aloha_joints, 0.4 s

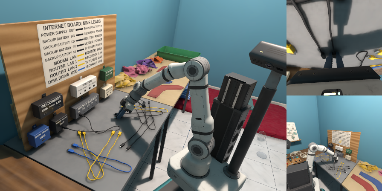R joints 77 12 119 46 36 -86, 261 -467 776, 49 -24 -84, 45 89 0, 11. Torso joints 225. Base. Camera 833 341 1457, -61 -64 -47, -76 64 10
[1.351, 0.210, 2.081, 0.805, 0.625, -1.499, 0.10, 0.225, 0.000, 0.000, 0.000]

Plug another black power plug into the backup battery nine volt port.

[1.351, 0.199, 2.073, 0.787, 0.638, -1.478, 0.00, 0.225, 0.000, 0.000, 0.000]
